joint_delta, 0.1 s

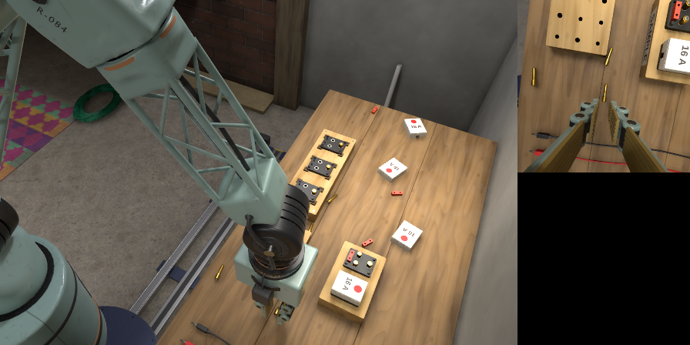R joints 70 26 126 5 27 -76, 248 -547 50, 4 0 -100, 4 -100 0, 21. Torso joints 50. Base. Camera -80 -690 886, 58 32 -75, 48 -88 0

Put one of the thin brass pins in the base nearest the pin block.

R499513507504480497500 B500500500
